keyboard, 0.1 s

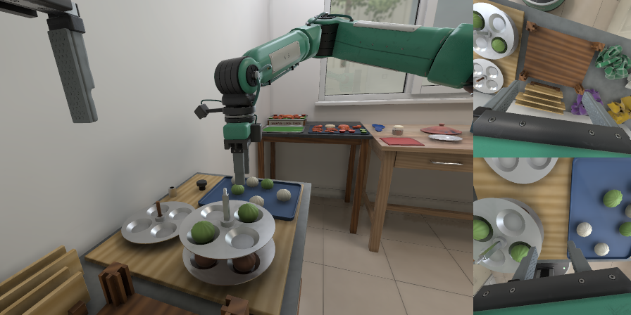R 4 191 467, 1 100 0, 20 0 98, 52. L -156 12 145, 0 100 0, -27 0 -96, 110. Base. Camera 1164, -2 31 95, 100 5 0

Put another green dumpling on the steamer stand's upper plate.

R> a2 f9 w21
